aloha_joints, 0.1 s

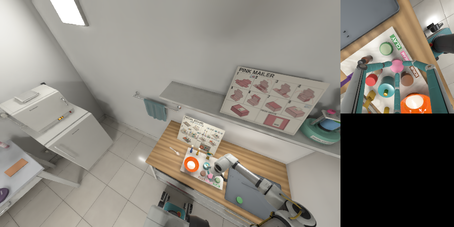R joints 76 56 -99 109 -105 74 121, 419 -213 64, -1 -1 -100, -41 91 0, 36, tips 0 -24 200, 22 12 200, -21 12 200. Torso joints 441. Base. Camera 54 19 1165, 62 25 -74, 36 -93 -1
[1.326, 0.980, -1.719, 1.895, -1.829, 1.293, 2.107, 0.21, 0.000, -0.024, 0.200, 0.022, 0.012, 0.200, -0.021, 0.012, 0.200, 0.441, 0.000, 0.000, 0.000]

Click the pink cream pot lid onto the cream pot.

[1.325, 0.980, -1.719, 1.893, -1.829, 1.292, 2.106, 0.15, 0.000, -0.019, 0.199, 0.016, 0.009, 0.199, -0.016, 0.009, 0.199, 0.441, 0.000, 0.000, 0.000]
